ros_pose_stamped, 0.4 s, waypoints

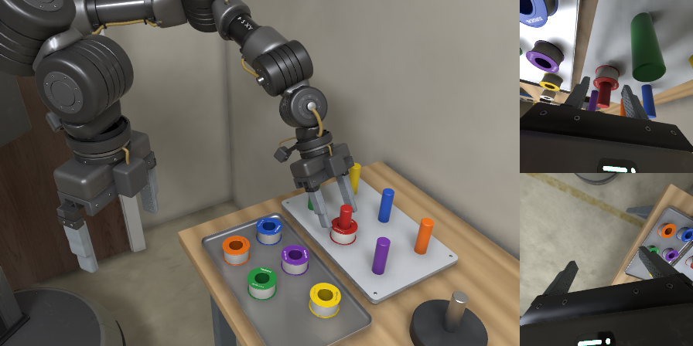R 557 -46 958, 0 0 -100, 0 100 0, 110. L 746 303 792, 47 -22 -85, 42 91 0, 58. Camera 916 -373 1366, -36 73 -58, 90 44 0
right_pose: {position: {x: 0.5572, y: -0.0457, z: 0.9578}, orientation: {x: 0.000, y: -1.000, z: 0.000, w: 0.001}}
right_gripper: {position: 0.1100}
left_pose: {position: {x: 0.7458, y: 0.3028, z: 0.7915}, orientation: {x: 0.207, y: 0.940, z: -0.057, w: 0.264}}
left_gripper: {position: 0.0579}

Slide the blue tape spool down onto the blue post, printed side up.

right_pose: {position: {x: 0.5567, y: -0.0458, z: 0.9581}, orientation: {x: 0.000, y: -1.000, z: 0.000, w: 0.000}}
left_pose: {position: {x: 0.6905, y: 0.2818, z: 0.8483}, orientation: {x: 0.173, y: 0.948, z: -0.049, w: 0.264}}
